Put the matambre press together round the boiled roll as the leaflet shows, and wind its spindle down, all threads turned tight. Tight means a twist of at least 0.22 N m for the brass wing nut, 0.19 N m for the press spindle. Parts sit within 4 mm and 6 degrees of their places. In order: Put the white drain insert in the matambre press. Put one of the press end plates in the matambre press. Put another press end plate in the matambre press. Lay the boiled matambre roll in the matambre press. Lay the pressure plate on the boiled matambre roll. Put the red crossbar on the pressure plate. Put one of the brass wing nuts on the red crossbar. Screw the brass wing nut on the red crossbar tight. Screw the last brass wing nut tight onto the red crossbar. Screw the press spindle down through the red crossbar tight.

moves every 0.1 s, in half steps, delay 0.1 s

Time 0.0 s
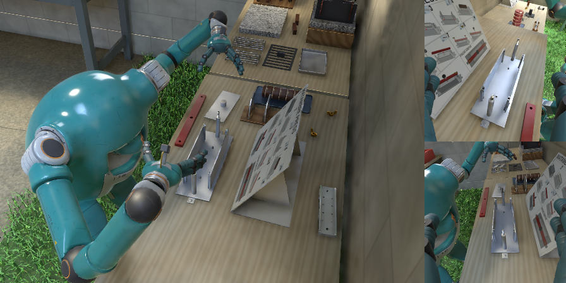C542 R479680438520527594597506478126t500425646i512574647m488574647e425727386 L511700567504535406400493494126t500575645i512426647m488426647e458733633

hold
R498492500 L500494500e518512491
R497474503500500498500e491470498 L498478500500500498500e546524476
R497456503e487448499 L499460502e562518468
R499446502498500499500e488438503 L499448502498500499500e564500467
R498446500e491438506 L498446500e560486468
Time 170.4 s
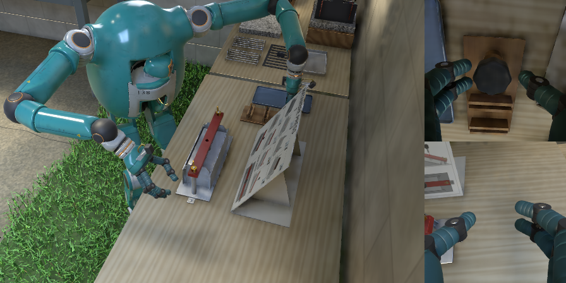C542 R472722447574561472464500407045t500469646i512530646m488531646e361692495 L580748576501600500473500404053t500536646i512465647m488466647e568673648

hold
Lt500491500i500508500m500508500
Lt500498500i500501500m500501500
Lt500492498i500506499m500506499
Lt500494500i500505500m500505500
Lt500495500
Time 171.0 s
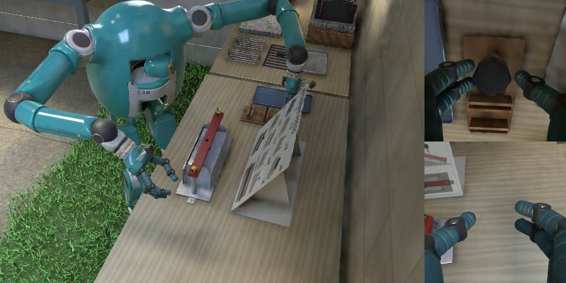C542 R472722447574562472464500407045t500469646i512530646m488531646e361692495 L580748576501600500473500404039t500528645i512471646m488471646e568673648

Lt500496500i500504500m500504500
Lt500498500i500501500m500501500
Lt500492498i500505499m500506499
Lt500486495i500510497m500511497
Lt500483494i500512496m500513496
Lt500485495i500512497
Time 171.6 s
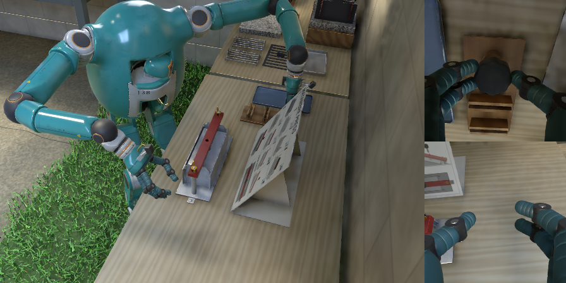C542 R472722447574562472464500407045t500469646i512530646m488531646e361692495 L580748576501600500473500404034t500525645i512474646m488473646e568673648

Lt500484495i500513497m500514496
Li500512497
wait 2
L498476500
L498452500
L498442500
L489444497504498501500
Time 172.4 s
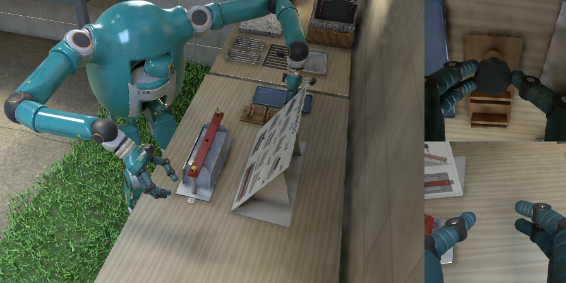C542 R472722447574562472464500407045t500469646i512530646m488531646e361692495 L580743576501600500473500404034t500525645i512474646m488473646e567671649

L459454486515494502500
L427464471526488504500
L407466457530488505500
L402464446525490502500e511530388
L406464431512494499500e501504397
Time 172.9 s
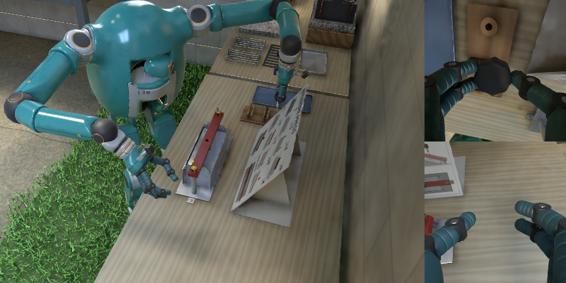C542 R472722447573562472464500407045t500469646i512530646m488531646e361692495 L563730570498598518480517404034t500525645i512474646m488473646e570676631

L414466419495498497500e492482409
L424464412483502496500e487476425
L430468408476506494500
L430466408474506494500
L424462412474504496500
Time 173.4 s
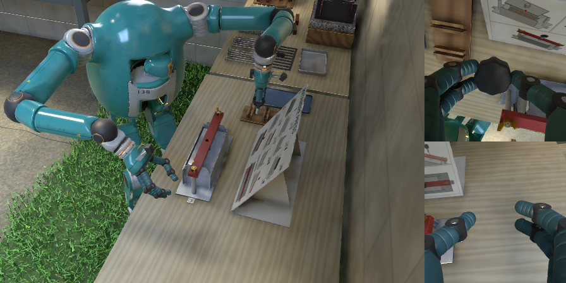C542 R472722447574562472464500407045t500469646i512530646m488531646e361692496 L543721549502599511480511403034t500525645i512474646m488473646e568673612

L418456420477500498500
L414458427482498501500
L409470432488500503500
L404490440497502503500
L404512448505506503500e446498417
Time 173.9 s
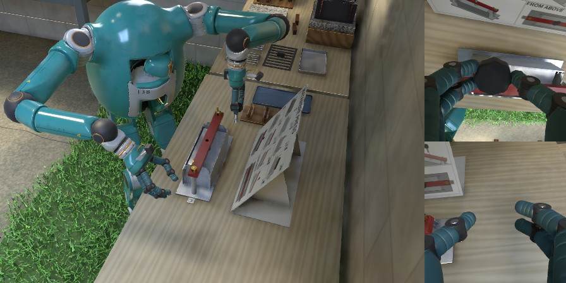C542 R472722447573562472464500407045t500469646i512530646m488531646e361692496 L521711527503600493479494402034t500525645i512474646m488473646e560671591

L411528456509510502500
L428532469509510502500
L450524480507506502500
L475512490
L493504498
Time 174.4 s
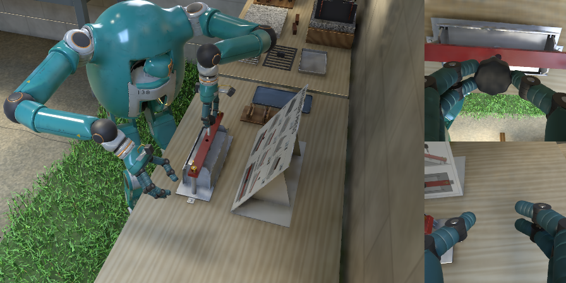C542 R471722447574562472464500407045t500469646i512530646m488531646e361692496 L498718517501600500473501404034t500525645i512474646m488473646e546673572

L500500500
hold
L500500500
L501508498
L504516493
